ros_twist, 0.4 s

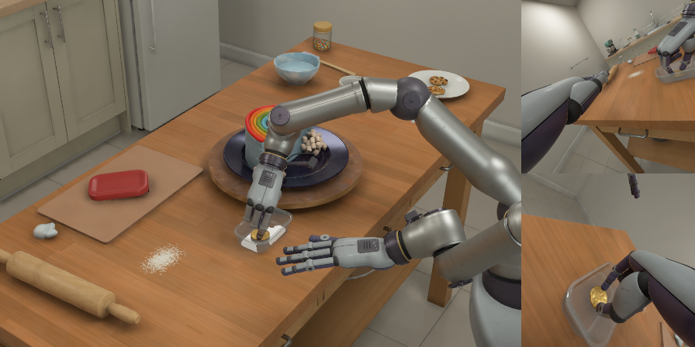R 621 -230 926, 25 3 -97, 22 97 8, 7, tips 16 25 136, 24 64 137, 6 32 85, -11 28 74. L 481 33 999, 35 -14 -93, -93 4 -36, 34, tips 61 -114 82, 33 -159 106, 6 -171 110, -22 -160 106. Camera 651 1156 1985, -2 -84 -55, -100 2 0

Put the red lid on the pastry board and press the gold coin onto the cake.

right_twist: {linear: {x: -0.006, y: -0.001, z: 0.083}, angular: {x: 0.00, y: 0.00, z: 0.00}}
right_gripper: {position: 0.005}
right_thumb: {thumb_x: -0.002, thumb_y: -0.009, thumb_z: 0.002}
right_index: {index_x: 0.000, index_y: 0.009, index_z: 0.004}
right_middle: {middle_x: 0.000, middle_y: 0.003, middle_z: 0.006}
right_ring: {ring_x: 0.000, ring_y: 0.001, ring_z: 0.006}
left_twist: {linear: {x: 0.000, y: 0.000, z: 0.000}, angular: {x: 0.00, y: 0.00, z: 0.00}}
left_gripper: {position: 0.034}
left_thumb: {thumb_x: 0.000, thumb_y: 0.000, thumb_z: 0.000}
left_index: {index_x: 0.000, index_y: 0.000, index_z: 0.000}
left_middle: {middle_x: 0.000, middle_y: 0.000, middle_z: 0.000}
left_ring: {ring_x: 0.000, ring_y: 0.000, ring_z: 0.000}
